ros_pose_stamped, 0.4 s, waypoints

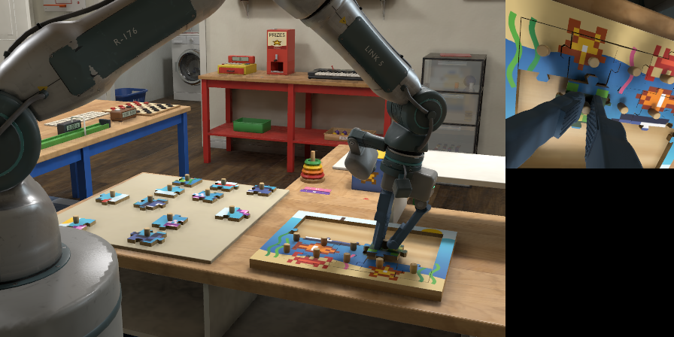R 541 -360 45, -1 17 -99, -6 98 17, 9. Base. Camera -434 -660 461, 83 48 -27, 50 -86 0
pose: {position: {x: 0.5406, y: -0.3597, z: 0.0450}, orientation: {x: 0.033, y: -0.996, z: -0.084, w: 0.003}}
gripper: {position: 0.0086}
base: {forward: 0.0000, left: 0.0000, turn_left: 0.000}

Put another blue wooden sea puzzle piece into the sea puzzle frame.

pose: {position: {x: 0.5405, y: -0.3596, z: 0.0439}, orientation: {x: 0.033, y: -0.996, z: -0.082, w: 0.003}}
gripper: {position: 0.0000}
base: {forward: 0.0002, left: 0.0002, turn_left: 0.000}
